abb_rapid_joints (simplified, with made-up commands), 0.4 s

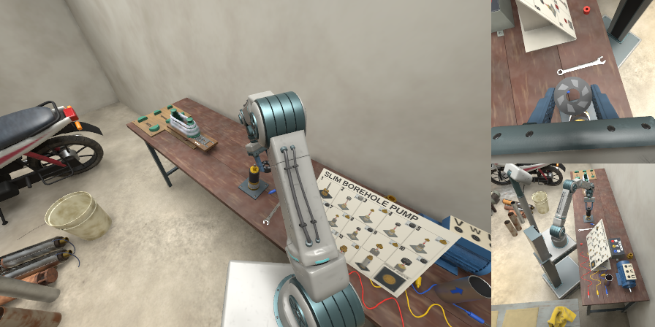R joints -25 42 -10 85 -8 81 -26, 535 98 221, -37 -37 -85, -70 71 0, 51. Torso joints 602. Base. Camera 3 155 794, 68 4 -73, 6 -100 0
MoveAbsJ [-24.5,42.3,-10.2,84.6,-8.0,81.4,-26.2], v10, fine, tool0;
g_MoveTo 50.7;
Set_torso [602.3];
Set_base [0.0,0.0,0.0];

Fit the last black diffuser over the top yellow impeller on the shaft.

MoveAbsJ [-26.0,50.6,-8.7,69.0,-7.3,88.6,-25.3], v200, fine, tool0;
g_MoveTo 42.8;
